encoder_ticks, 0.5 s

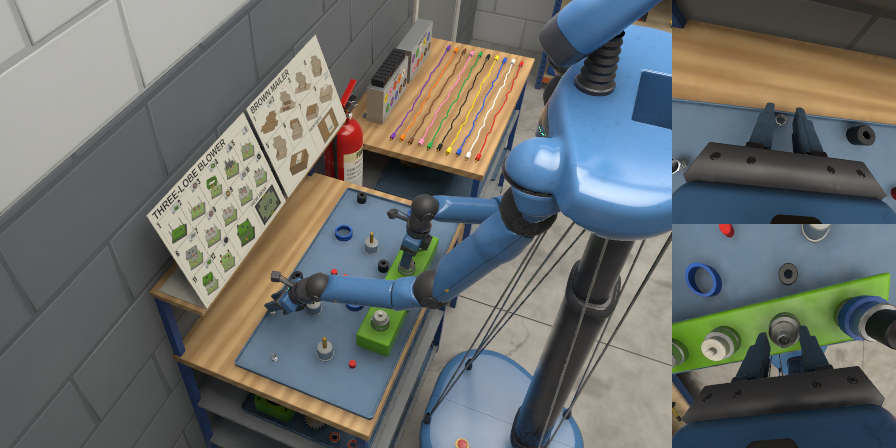R joints -37 -2 109 -5 -100 -142, 384 -14 124, 14 0 -99, -4 -100 0, 42. L joints 6 21 56 11 -33 164, 702 257 64, 71 -3 -71, -5 -100 0, 28. Torso joints 809. Base. Camera 41 1214 1557, 30 -63 -71, -91 -41 -2
1631,2025,3286,1990,906,429,42,2116,2290,2685,2176,1671,3919,28,809,0,0,2048

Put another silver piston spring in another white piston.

1632,2025,3286,1990,907,429,62,2116,2290,2685,2176,1671,3919,28,809,0,0,2048
